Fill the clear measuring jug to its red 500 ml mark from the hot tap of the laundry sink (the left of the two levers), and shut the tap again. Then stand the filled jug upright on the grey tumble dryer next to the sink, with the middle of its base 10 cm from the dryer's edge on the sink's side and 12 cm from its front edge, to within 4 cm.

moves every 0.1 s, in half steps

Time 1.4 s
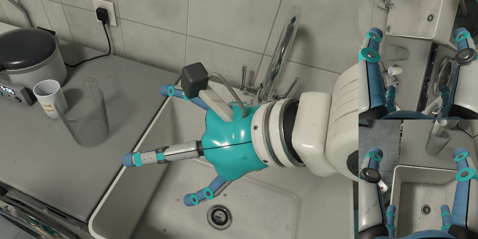C549 R502566298436567537573539556126t500427623i572500623m500572623r428500623e578587261 L408559265560567544549513414126t500573623i573500623m500427623r427500623e326575234

R501498498 L501498498
Rt500497499i503500499m500503499r497500499
Rt500488494i513500494m500513494r487500494
Rt500477485i524500485m500524485r476500485
Rt500473479i527500479m500527479r473500479
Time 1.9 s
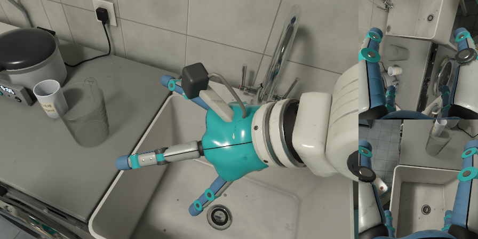C549 R502566298436567537573539556126t500410614i589500614m500589614r411500614e578587261 L408559265560567544549513414126t500573623i573500623m500427623r427500623e326575234

Rt500480482i521500481m500521481r479500481
hold
hold
hold
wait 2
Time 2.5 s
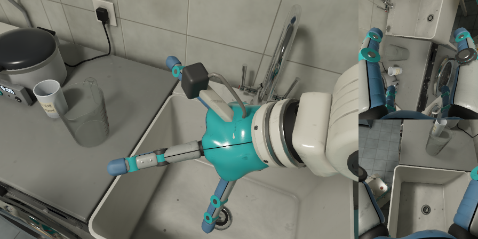C549 R502566298436567537573539556126t500396600i604500600m500604600r396500600e578587261 L408559265560567544549513414126t500573623i573500623m500427623r427500623e326575234

Re494508515
Re489516527
Re488512526
Re489514524
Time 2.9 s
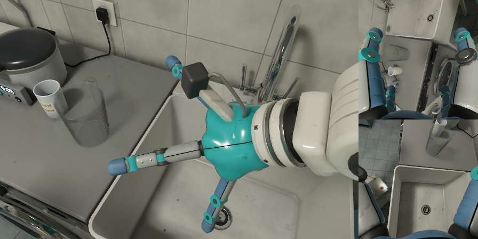C549 R502566298436567537573539556126t500396600i604500600m500604600r396500600e577589265 L408559265560567544549513414126t500573623i573500623m500427623r427500623e326575234

Re489516524
Re485516529
Re482518534
Re479514534
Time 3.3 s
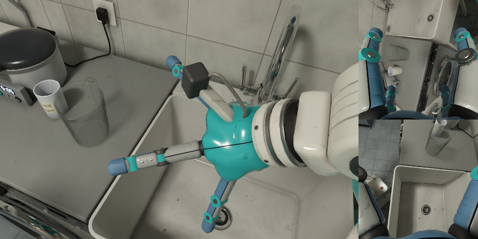C549 R502566298436567537573539556126t500396600i604500600m500604600r396500600e574592271 L408559265560567544549513414126t500573623i573500623m500427623r427500623e326575234

R496502505t500503504i494500507m500494507r506500507e481512528
R490512517501500498500t500510509i488500511m500488511r512500511e491512516
R478526536501500496500t500510508i489500509m500489509r511500509e495506506
R465540553500498493500t500508505i494500504m500494504r506500504e496502505
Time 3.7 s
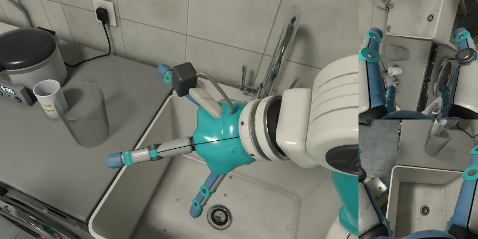C549 R500569302437568537574538556126t500405609i593500611m500593611r407500611e571594275 L408559265560567544549513414126t500573623i573500623m500427623r427500623e326575234

R452550569500496490500t500502500i500500498m500500498r500500498e495494506
R445552576501496486500t500502500i503500496m500503496r497500496e490472510
R443550575500498483500t500503503i515500486m500515486r485500486e473476532
R439544574500496480500t500502502i506500495m500506495r494500495e445496566 Le502500501
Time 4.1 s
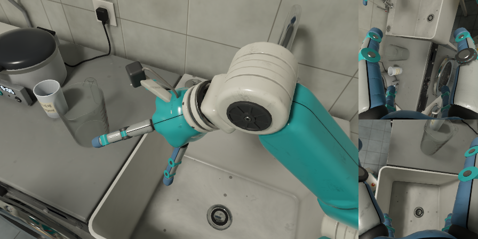C549 R489581318444575535576530557126t500409611i593500612m500593612r407500612e568590279 L408559265560567544549513414126t500573623i573500623m500427623r427500623e326575234

R433540575501494478500t500503502i508500492m500508492r492500492e424504583 Le500500500
R428538576501494473500t500504503i494500504m500494504r506500504e415494579 Le498500499
R424534573500494470500i491500506m500491506r509500506
R421528571501494468500t500500501
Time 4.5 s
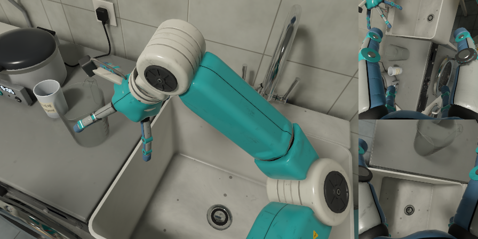C549 R474590334458585532578515561126t500413614i593500610m500593610r407500610e549589296 L408559265560567544549513414126t500573623i573500623m500427623r427500623e326575234

R417526570501492466500t500514507i484500510m500484510r516500510
R415522566501492463500t500501500i497500501m500497501r503500501e379466547 Le498500499
R417518563501492463500t500499499i499500501m500499501r501500501e380456532
R424514558502492464500t500493496i503500498m500503498r497500498e377464523
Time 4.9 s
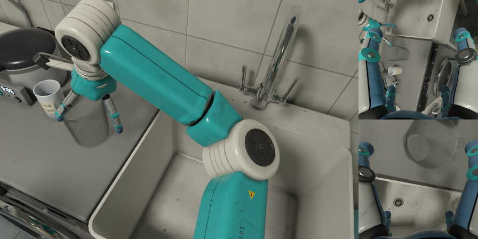C549 R456596349480593530575495566126t500416616i585500615m500585615r415500615e524583306 L408559265560567544549513414126t500573623i573500623m500427623r427500623e326575234

R430512552501492468500e383474512
R447508537503496477500
R469504521502498484500
R487498508
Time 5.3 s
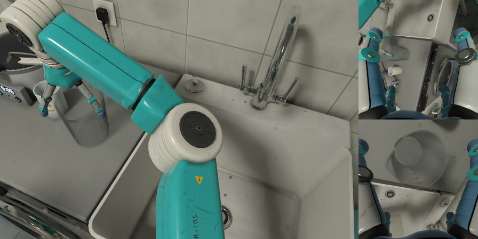C549 R445599357497595530570480569126t500413614i586500615m500586615r414500615e503579308 L408559265560567544549513414126t500573623i573500623m500427623r427500623e326575234

R496496502
hold
hold
hold
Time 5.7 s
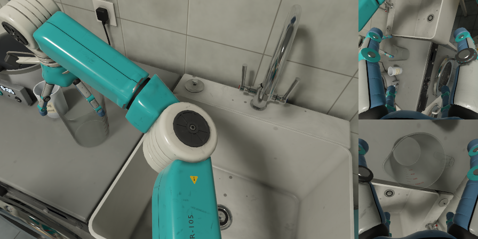C549 R444599358498595530570480569126t500413614i586500614m500586614r414500614e502578308 L408559265560567544549513414126t500573623i573500623m500427623r427500623e326575234

hold
R502496497
R502494497
hold
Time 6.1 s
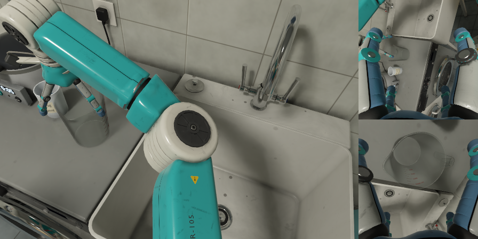C549 R445599358498595530570480569126t500413614i586500614m500586614r414500614e503578308 L408559265560567544549513414126t500573623i573500623m500427623r427500623e326575234

hold
hold
R491510506
R483524512500498500500t500504502i497500502m500497502r503500502
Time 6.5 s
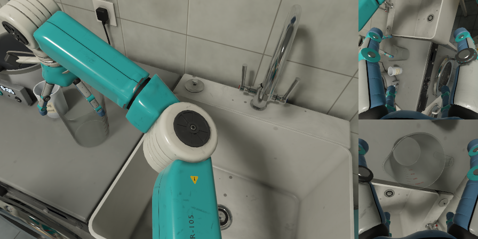C549 R444600358497595530570480569126t500413614i586500614m500586614r414500614e502579308 L408559265560567544549513414126t500573623i573500623m500427623r427500623e326575234

R481540516t500507504i489500506m500489506r511500506
R485548514t500503502i497500502m500497502r503500502
R494554505t500507504i488500506m500488506r512500506
R500552500t500499500i503500499m500503499r497500499
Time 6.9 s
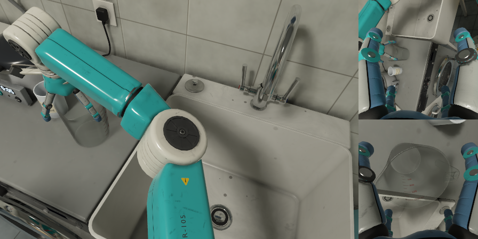C549 R441610361498595530569480569126t500419617i580500619m500580619r420500619e500584309 L408559265560567544549513414126t500573623i573500623m500427623r427500623e326575234

R501544498
R501532498
R500516497
Ri501500499m500501499r499500499
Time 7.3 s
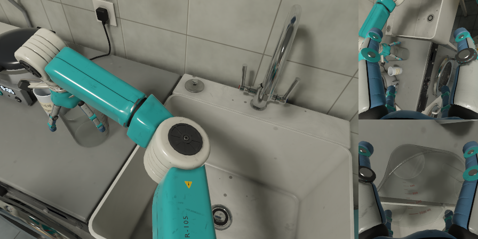C549 R441618361498595530569480569126t500417617i583500617m500583617r417500617e501589309 L408559265560567544549513414126t500573623i573500623m500427623r427500623e326575234

hold
Rt500505503i494500503m500494503r506500503
Rt500512506i488500506m500488506r512500506
Rt500512506i488500506m500488506r512500506
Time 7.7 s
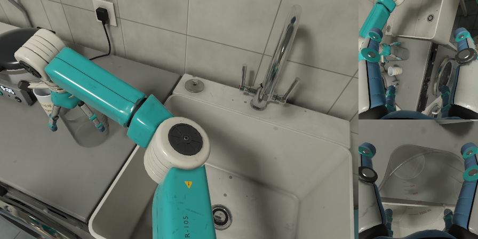C549 R441618361497595530569480569126t500422620i578500620m500578620r422500620e501589309 L408559265560567544549513414126t500573623i573500623m500427623r427500623e326575234

Rt500509503i490500503m500490503r510500503
Rt500505501i504500498m500504498r511500501
R501498498t500504500m500505498r513500500
Rt500503500r512500500
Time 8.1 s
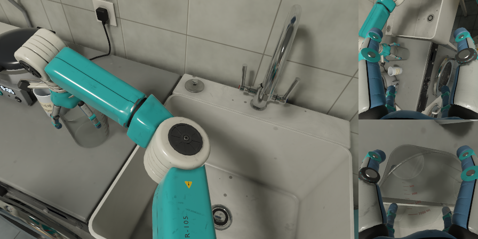C549 R441618361497595530569480569126t500432623i577500620m500577620r437500623e501589309 L408559265560567544549513414126t500573623i573500623m500427623r427500623e326575234

Rt500505500m500503499r511500500
Rt500509500r500500501
Rt500509500i501500500
Rt500507500r497500500
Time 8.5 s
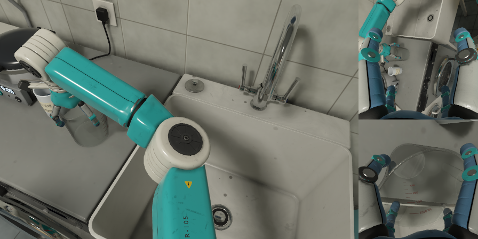C549 R441618361497595530569480569125t500441623i580500619m500579619r441500624e501589309 L408559265560567544549513414126t500573623i573500623m500427623r427500623e326575234

Rt500500501i490500504m500489504r513500500
Rt500513502i468500508m500467508r534500496
Rt500528500i448500506m500447505r550500488
Rt500532498i445500503m500445502r553500485
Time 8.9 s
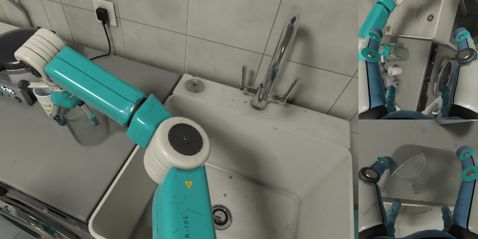C549 R441618361497595530569480569114t500444625i575500621m500572622r445500623e501589309 L408559265560567544549513414126t500573623i573500623m500427623r427500623e326575234

Rm500448502
hold
Rm500450502r552500484
hold
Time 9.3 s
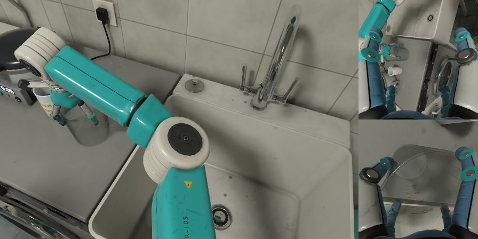C549 R441618361497596529569481569112t500445625i574500621m500570622r446500623e501589309 L408559265560567544549513414126t500573623i573500623m500427623r427500623e326575234

R500498500
R500486500
R500472500i447499502m499450502r552499484
R501456498i447499502m499450502r552499484
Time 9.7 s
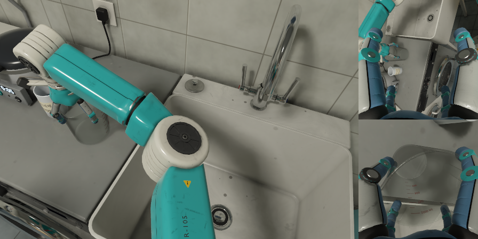C549 R441616361497595530569480569112t500445625i574500621m500570622r446500623e500587309 L408559265560567544549513414126t500573623i573500623m500427623r427500623e326575234

R502448497i447498502m499450502r552499484
R501456498i447498503m499450502r552498484
R500470497i447498503m499450502r552498484
R500482497i447498502m499450502r552498484
